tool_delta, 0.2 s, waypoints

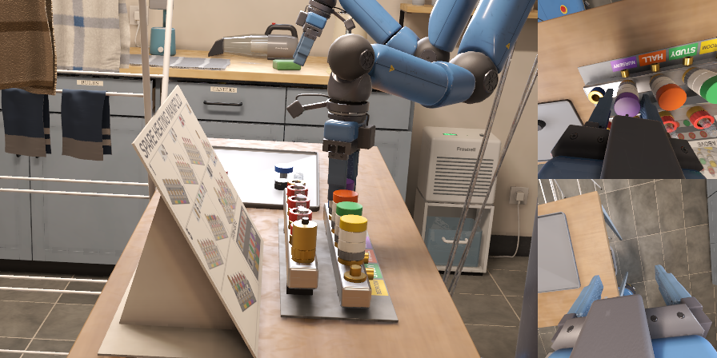R 94 265 2186, -34 94 1, 2 0 100, 94. L 142 380 1333, 1 100 0, -38 0 -92, 49. Base. Camera 1338, 1 27 96, 100 -5 0

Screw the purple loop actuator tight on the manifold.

R500499500 L500500501500500500460 B500500500
